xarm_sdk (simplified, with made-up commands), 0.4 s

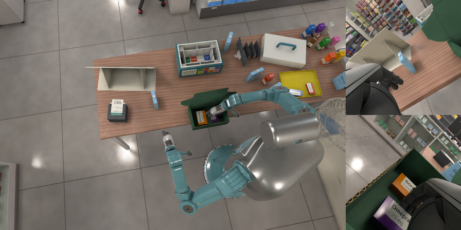R 413 -17 801, 0 0 -100, 45 89 0, 44, tips 15 17 124, 21 76 125, 4 76 125. L 418 361 981, 8 -3 -100, -96 26 -8, 96, tips 15 12 123, 21 -106 124, 4 -106 125. Base. Camera 221 487 2278, 23 -18 -96, -60 -80 0
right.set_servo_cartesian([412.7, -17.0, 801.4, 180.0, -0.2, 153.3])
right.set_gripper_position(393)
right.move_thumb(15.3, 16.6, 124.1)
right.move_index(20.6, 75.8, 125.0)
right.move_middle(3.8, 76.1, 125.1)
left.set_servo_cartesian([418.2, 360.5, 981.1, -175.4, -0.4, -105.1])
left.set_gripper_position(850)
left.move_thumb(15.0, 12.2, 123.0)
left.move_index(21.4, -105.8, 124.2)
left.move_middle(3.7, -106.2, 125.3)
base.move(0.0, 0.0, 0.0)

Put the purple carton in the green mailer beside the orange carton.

right.set_servo_cartesian([412.0, -16.3, 799.3, 180.0, -0.3, 153.3])
right.set_gripper_position(424)
right.move_thumb(15.0, 15.1, 124.2)
right.move_index(20.8, 77.9, 125.1)
right.move_middle(3.7, 78.2, 125.3)
left.set_servo_cartesian([418.3, 360.7, 980.8, -175.4, -0.4, -105.1])
left.move_thumb(15.0, 12.2, 123.1)
left.move_index(21.1, -105.3, 124.4)
left.move_middle(3.7, -106.4, 125.3)
base.move(0.0, 0.2, 0.0)
